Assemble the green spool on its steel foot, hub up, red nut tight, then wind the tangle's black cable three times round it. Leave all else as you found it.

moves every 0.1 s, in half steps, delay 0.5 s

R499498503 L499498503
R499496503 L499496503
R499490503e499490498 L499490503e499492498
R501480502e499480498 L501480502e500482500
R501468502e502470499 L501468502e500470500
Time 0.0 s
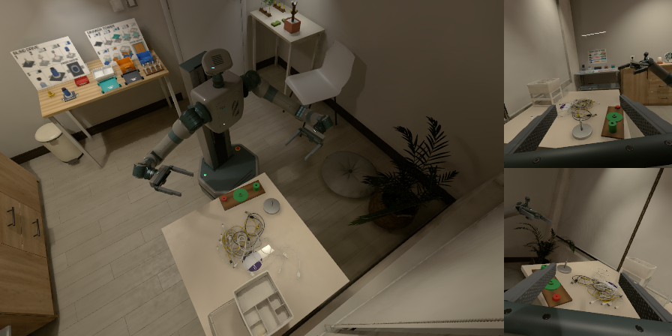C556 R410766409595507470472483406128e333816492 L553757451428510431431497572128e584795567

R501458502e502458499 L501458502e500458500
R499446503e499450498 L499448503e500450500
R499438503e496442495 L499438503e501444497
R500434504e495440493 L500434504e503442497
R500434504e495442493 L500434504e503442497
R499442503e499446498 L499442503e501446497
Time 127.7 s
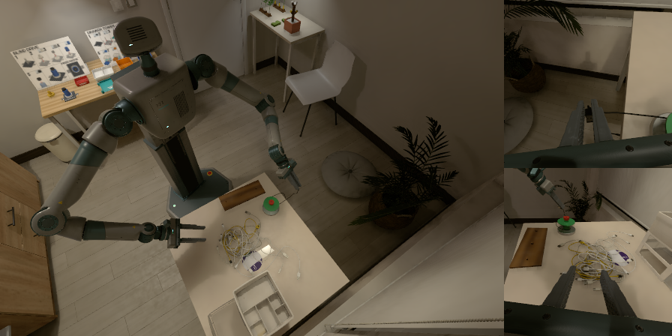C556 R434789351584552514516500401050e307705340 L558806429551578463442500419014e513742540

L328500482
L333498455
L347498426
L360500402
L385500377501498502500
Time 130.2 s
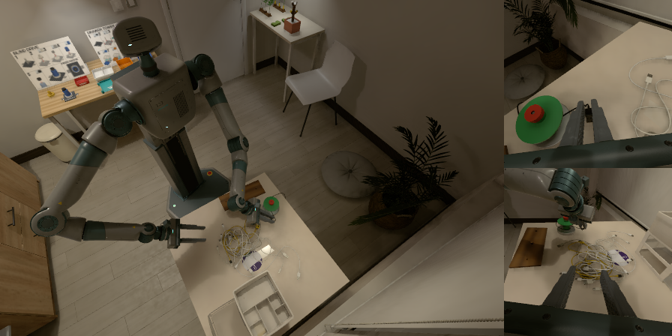C556 R434789351584552514516500401050e308705339 L522812375571570495492501400014e474754463

L501500504499500498500
L501500504
hold
hold
L501498502500500500516
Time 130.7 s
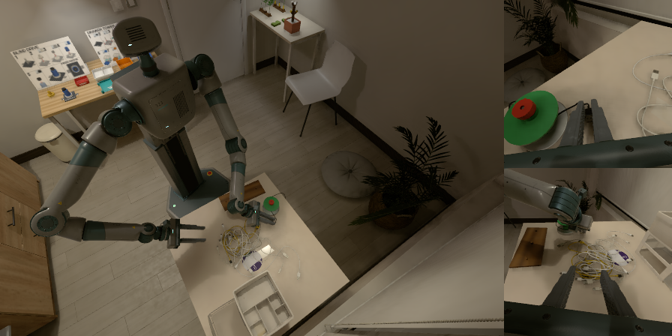C556 R434789351584552514516500401050e308705339 L523818376573568494492500400014e473754463

hold
hold
hold
L497488503
L493470503
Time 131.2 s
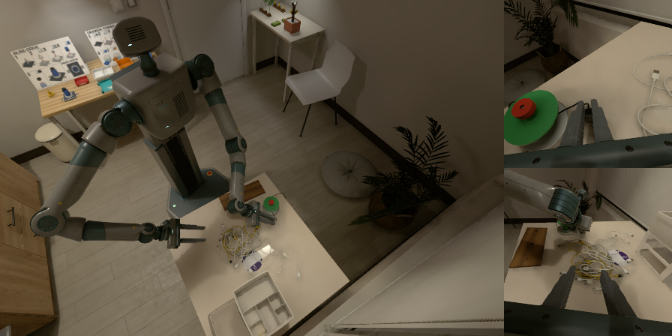C556 R434789351584552514516500401050e308705339 L523818376574567494492500400016e473754463

L487450505
L481434505
L470422505498500501511
L455410504
L443404507500500500519
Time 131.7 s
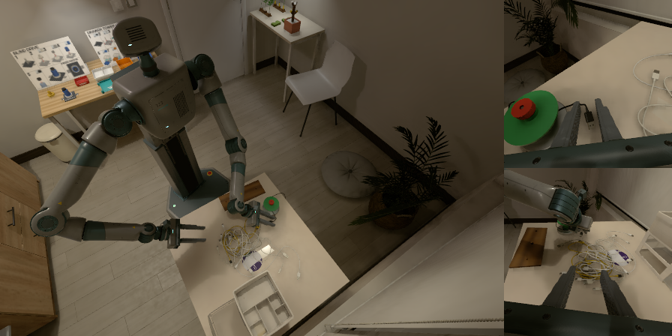C556 R434789351584552514516500401050e308705339 L523817376574567494492500400030e473754463

L433400509
L435406508502498499507
L443420507
L459442505
L476466505500500500500
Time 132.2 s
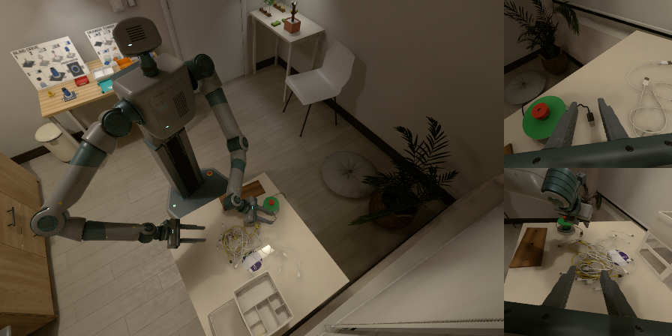C556 R434789351584552514516500401050e308705340 L517803376573568493492499400053e475755466

hold
hold
hold
hold
hold
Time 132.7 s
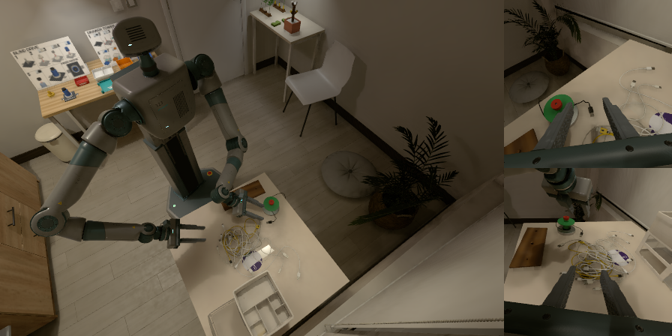C556 R434789351584552514516500401050e308705339 L506787377574568494492500400060e474754464

hold
hold
hold
hold
hold
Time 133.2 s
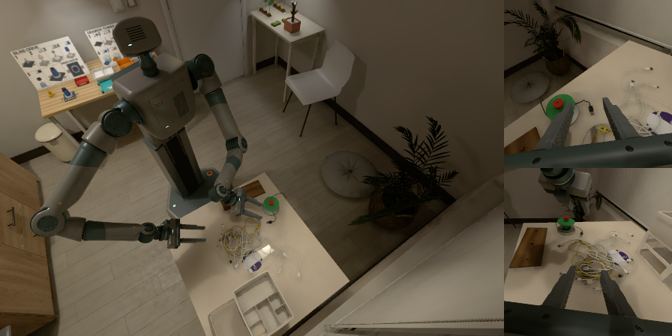C556 R434789351584552514516500401050e308705339 L505786377573568494492500400060e473754464

hold
hold
hold
hold
hold
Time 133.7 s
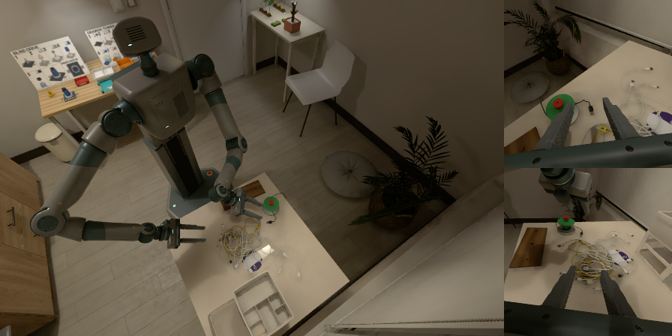C556 R434789351584552514516500401050e308705339 L505786377573568494492500400060e473754464

done
